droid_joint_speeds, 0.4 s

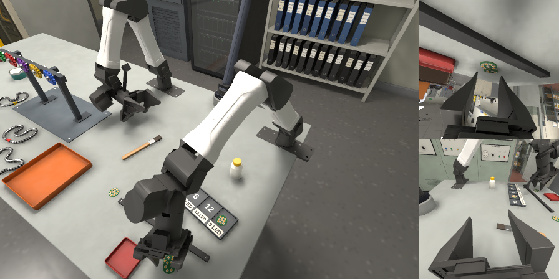R joints -1 14 137 40 13 63, 283 -128 107, -3 98 -21, 97 9 24, 75. L joints 9 40 79 25 111 28, 604 258 21, 60 27 -76, -44 90 -2, 46. Camera 686 440 594, -56 -43 -71, -61 80 0

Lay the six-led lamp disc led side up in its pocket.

[0.00, 0.00, 0.00, 0.00, 0.00, 0.00, 0.00, 0.00, 0.04, 0.00, 0.00, 0.00, 0.00, 0.39]
